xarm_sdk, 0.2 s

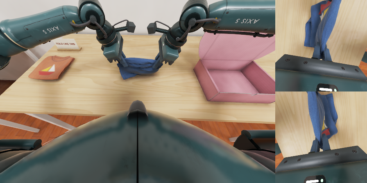R 449 -82 892, 21 31 -93, 98 -4 21, 10. L 459 58 893, 19 -32 -93, -98 3 -21, 9. Base. Head 0 55. Camera 101 0 1168, 57 0 -82, 0 -100 0
right.set_servo_cartesian([448.8, -82.5, 892.1, 167.2, -17.9, 91.9])
right.set_gripper_position(78)
left.set_servo_cartesian([459.0, 58.3, 892.6, -167.5, -17.7, -95.4])
left.set_gripper_position(68)
base.move(0.0, 0.0, 0.0)
head.move(0.0, 55.0)

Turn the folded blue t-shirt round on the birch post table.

right.set_servo_cartesian([428.9, -82.4, 875.3, 167.4, -17.7, 91.9])
right.set_gripper_position(47)
left.set_servo_cartesian([437.9, 59.4, 875.5, -167.7, -17.5, -95.1])
left.set_gripper_position(40)
